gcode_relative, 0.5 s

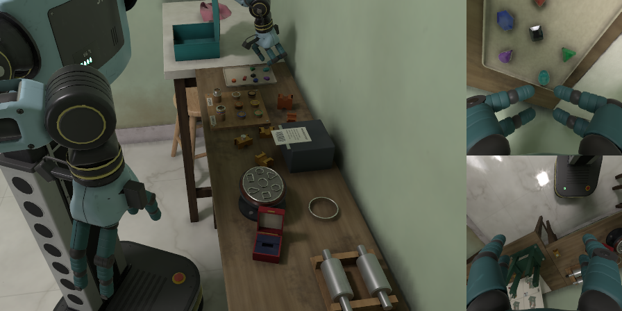R 353 -341 264, 0 0 -100, 0 100 0, 112, tips 19 -66 131, 19 66 131, -19 66 131, -19 -66 131. L 303 663 30, 15 19 -97, -78 62 0, 23, tips 19 19 109, 19 -20 109, -19 -20 109, -19 20 109. Base. Camera 620 -629 717, -26 72 -64, 95 32 -1

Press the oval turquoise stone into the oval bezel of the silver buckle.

T2 G91 G1 X0.5 Y0.0 Z-18.2 A0.0 B0.0 C0.0 S22.5
